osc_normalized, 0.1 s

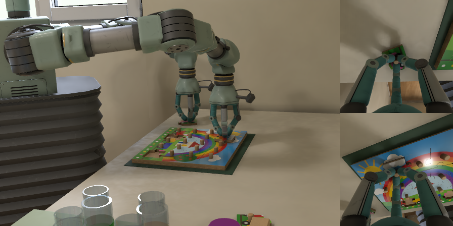R 591 -149 39, -1 -1 -100, -100 -9 1, 7, tips 0 -11 146, 10 5 147, -10 5 147. L 567 131 23, 0 0 -100, -14 -99 0, 10, tips 0 12 147, 11 -6 147, -12 -7 147. Base. Camera 78 -1376 439, 26 93 -24, 96 -28 -5

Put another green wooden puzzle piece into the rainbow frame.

[-0.001, 0.000, -0.011, 0.000, 0.000, 0.000, 1.00, 0.000, 0.000, 0.000, 0.008, 0.008, 0.004, -0.010, 0.010, 0.011, 0.001, 0.001, 0.005, 0.000, 0.000, 0.000, 1.00, 0.000, 0.000, 0.000, -0.009, 0.004, -0.007, 0.005, 0.004, -0.008, 0.000, 0.000, 0.000]
